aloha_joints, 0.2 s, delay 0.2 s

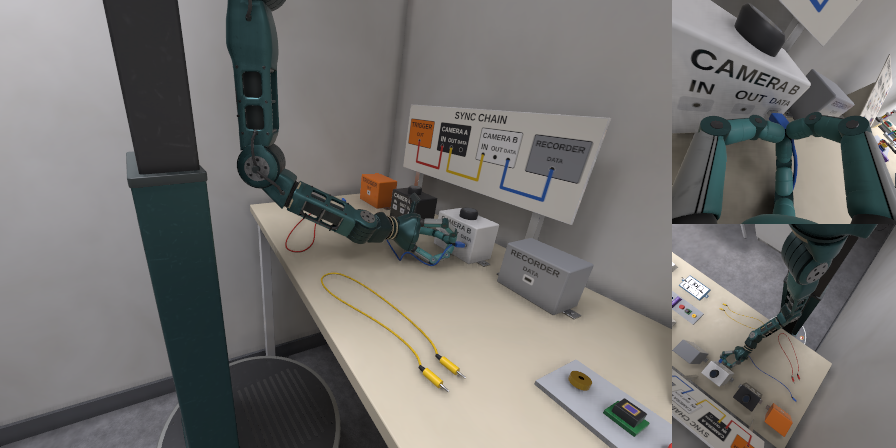R joints 34 -7 74 108 -31 -27, 469 -233 52, 70 -70 -15, -69 -71 13, 6, tips 0 -9 133, 11 6 136, -11 6 137. Torso joints 740. Base. Camera -155 -647 377, 51 77 -38, 85 -53 4
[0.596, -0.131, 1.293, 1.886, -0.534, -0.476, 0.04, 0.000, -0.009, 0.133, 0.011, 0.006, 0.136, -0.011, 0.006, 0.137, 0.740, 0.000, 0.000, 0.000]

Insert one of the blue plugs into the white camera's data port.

[0.589, -0.121, 1.300, 1.818, -0.516, -0.391, 0.00, 0.000, -0.008, 0.133, 0.005, 0.002, 0.132, -0.004, 0.002, 0.132, 0.740, 0.000, 0.000, 0.000]
